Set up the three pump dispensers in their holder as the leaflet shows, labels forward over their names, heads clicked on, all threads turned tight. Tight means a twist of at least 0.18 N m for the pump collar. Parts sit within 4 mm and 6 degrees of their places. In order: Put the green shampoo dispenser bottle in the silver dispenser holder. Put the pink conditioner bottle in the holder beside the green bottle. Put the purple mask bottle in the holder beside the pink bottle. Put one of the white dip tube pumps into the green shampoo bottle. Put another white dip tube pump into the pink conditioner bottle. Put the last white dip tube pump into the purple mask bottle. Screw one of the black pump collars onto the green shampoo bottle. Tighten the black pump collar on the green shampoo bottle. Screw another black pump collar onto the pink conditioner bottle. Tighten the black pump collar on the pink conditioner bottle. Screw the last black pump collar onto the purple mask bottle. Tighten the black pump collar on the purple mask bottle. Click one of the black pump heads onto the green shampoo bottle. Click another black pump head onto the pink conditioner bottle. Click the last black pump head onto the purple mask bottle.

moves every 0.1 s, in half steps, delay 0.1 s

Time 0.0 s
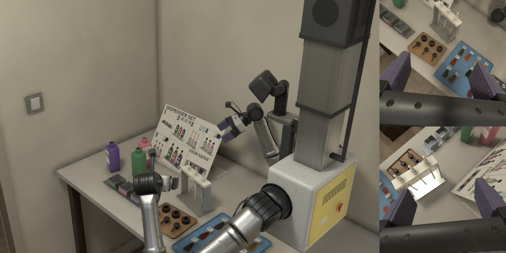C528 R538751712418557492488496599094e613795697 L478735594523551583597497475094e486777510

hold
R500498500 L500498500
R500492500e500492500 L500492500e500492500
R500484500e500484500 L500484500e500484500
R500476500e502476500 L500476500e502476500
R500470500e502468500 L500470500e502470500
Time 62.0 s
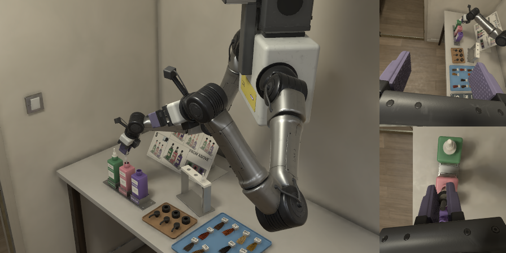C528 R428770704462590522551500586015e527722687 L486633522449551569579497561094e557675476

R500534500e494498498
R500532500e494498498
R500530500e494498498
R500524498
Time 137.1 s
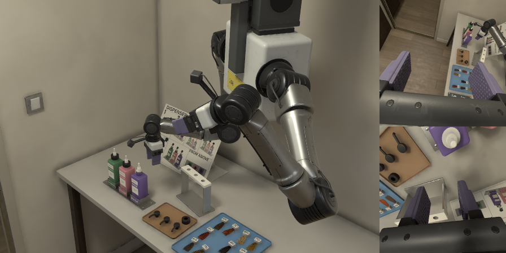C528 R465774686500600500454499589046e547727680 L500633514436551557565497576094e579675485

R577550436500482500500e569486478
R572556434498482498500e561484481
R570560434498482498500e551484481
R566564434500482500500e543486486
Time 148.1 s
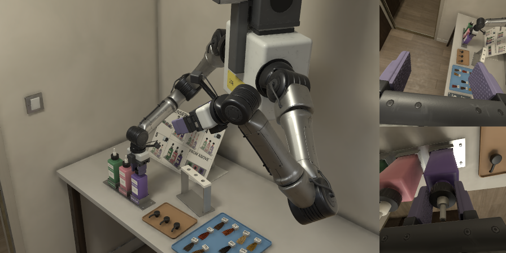C528 R446786686500600500564500423038e501702733 L500633514436551557565497576094e579675485

R502504500500610500500
R502504500500610500500
R500504500500612500500e529528474
R500504500500610500500
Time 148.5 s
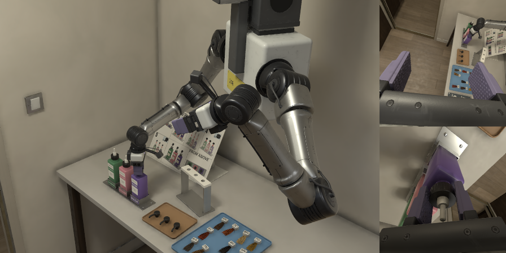C528 R446786686500600500474500403038e510710727 L500633514436551557565497576094e579675485

R502504500500610500500
R502502498500610500500
R502502498500610500500
R500502498500612500500
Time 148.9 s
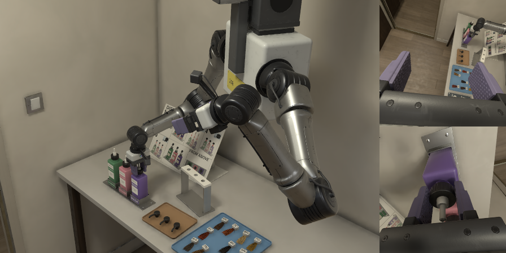C528 R446786686500600500416500445038e515715721 L500633514436551557565497576094e579675485

R500502500500610500500
R500502500500610500500e527526446
R500502498500610500500
R500502498500610500500
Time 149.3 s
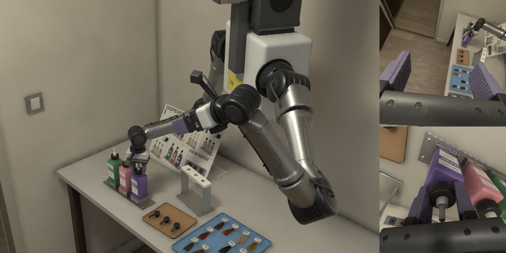C528 R446786686500600500407500536038e523723707 L500633514436551557565497576094e579675485

R500502498502608502500e518518435
R500502498502588500500
R500502500500562500500e507510450
R500502500500534500500
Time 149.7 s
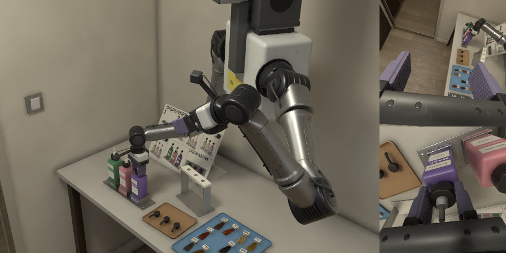C528 R446787686500600500449500586038e526726694 L500633514436551557565497576094e579675485

hold
hold
R500502498500498500510
R500502498500498500508
hold
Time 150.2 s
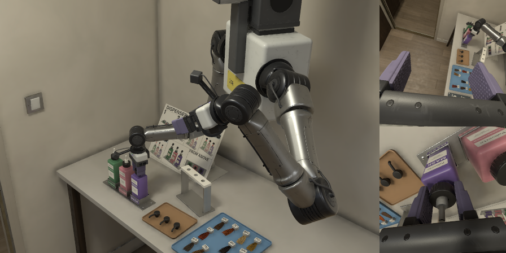C528 R446787686500600500453500588038e526726693 L500633514436551557565497576094e579675485

hold
R498500500500496500500
R498500500500478500500
R498498500500456502500
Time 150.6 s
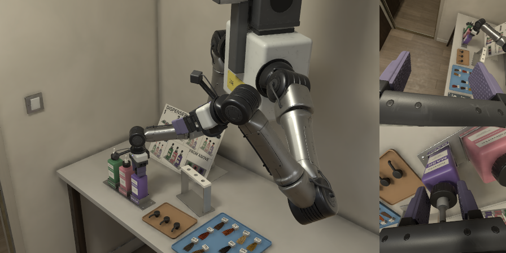C528 R446787686500600500450500587046e526726694 L500633514436551557565497576094e579675485

R500498500500428502500
R500500500500406500500
R500500502500398498500
R500500502500396500500e478478565
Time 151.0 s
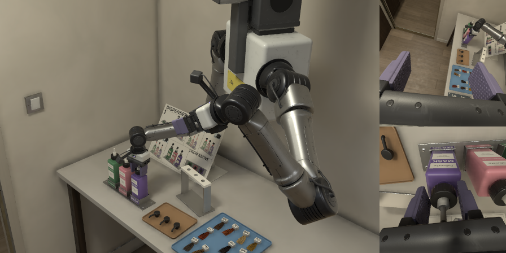C528 R446787686499600500415500553046e525724701 L500633514436551557565497576094e579675485

R500500500500396500500
R502500502500396500500
R500500500500396500500
R500500500500396498500
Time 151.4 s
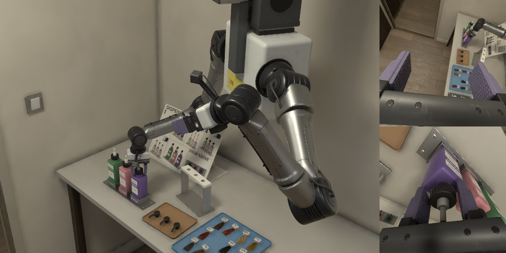C528 R446787686499600500406500467046e518718717 L500633514436551557565497576094e579675485

R498500500500396498500
R498500500498396500500e464468542
R500500500498396500500
R500498500500396500500
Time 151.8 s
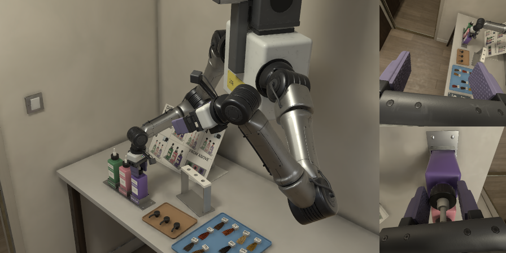C528 R446787686500600500450500414046e513713724 L500633514436551557565497576094e579675485

R502500500500396498500
R500500500500396498500
R498498500500396500500
R500500500500396500500
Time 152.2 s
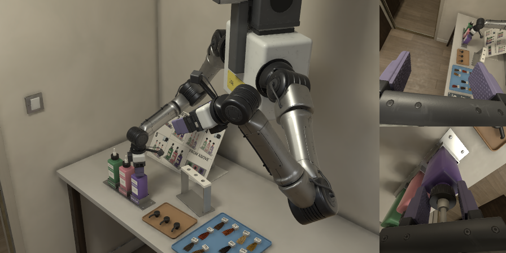C528 R446787686500600500527500404046e506706730 L500633514436551557565497576094e579675485

R500500500500396500500
R500500500500400500500
R500500500500420498500
R500500500500444498500
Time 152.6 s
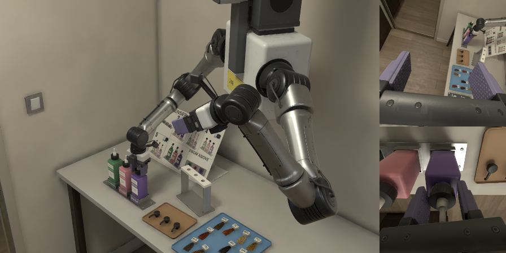C528 R446787686500600500587500451046e500701733 L500633514436551557565497576094e579675485

R500498500500470500500
hold
hold
R500502500500500500500
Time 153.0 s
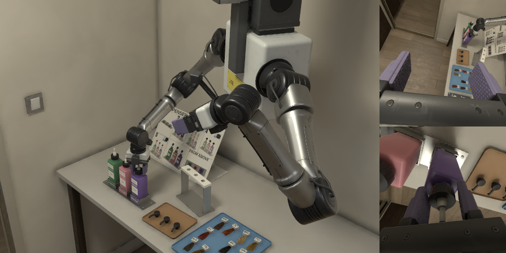C528 R446787686500600500597500476046e498699734 L500633514436551557565497576094e579675485

hold
R500500500500500500488
hold
hold
hold
